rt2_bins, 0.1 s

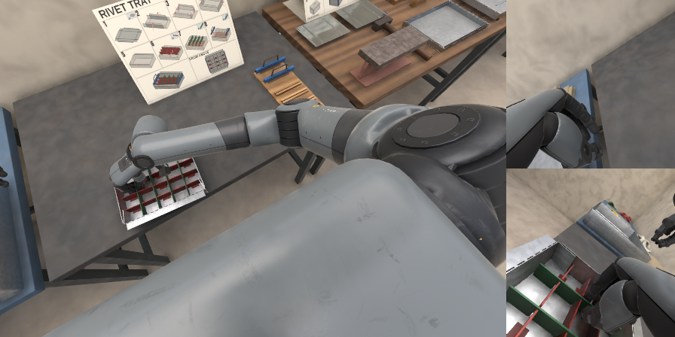R 477 162 826, 2 12 -99, 4 99 12, 0, tips 16 39 123, 24 56 125, 6 55 124, -14 43 56. L 597 414 949, 0 0 -100, -96 -28 0, 12, tips 16 -32 123, 25 -61 125, 6 -61 125, -13 -40 67. Base. Camera 103 -30 1457, 36 -21 -91, -50 -87 0

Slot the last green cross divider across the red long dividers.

0 128 128 128 128 128 128 232 128 124 128 129 132 128 128 132 128 128 127 130 128 128 128 128 128 128 222 128 128 128 128 128 128 128 128 128 128 128 128 128 128 128
